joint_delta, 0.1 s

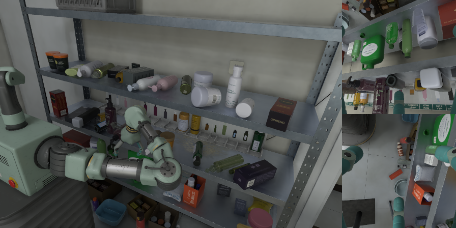R joints 76 74 -49 138 143 -107 118, 326 -252 1164, 16 35 -92, 94 -33 4, 104, tips 0 -60 147, 52 30 146, -52 30 147. L joints -47 67 49 138 101 -83 -33, 322 397 1027, 47 -25 -85, 2 96 -27, 142, tips 0 82 147, 71 -41 147, -71 -41 147. Torso joints 454. Base. Camera -338 -786 1766, 81 38 -44, 45 -89 5

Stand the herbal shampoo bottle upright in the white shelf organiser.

R501500500501501500502499t500500500i501500500m500500499 L499499501500501499499500 B501499500
